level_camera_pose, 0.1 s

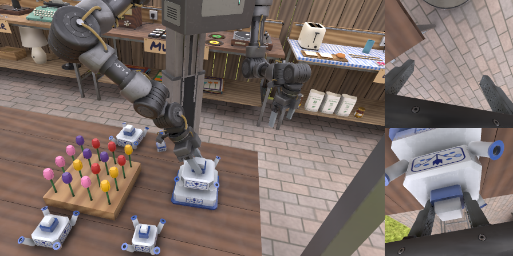R 59 565 569, 50 86 -7, 13 0 99, 46. L 410 537 829, 0 100 0, 82 0 58, 110. Camera 691, 4 59 81, 100 -7 0
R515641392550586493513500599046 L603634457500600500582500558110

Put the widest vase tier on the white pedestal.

R515642392550586493513500599036
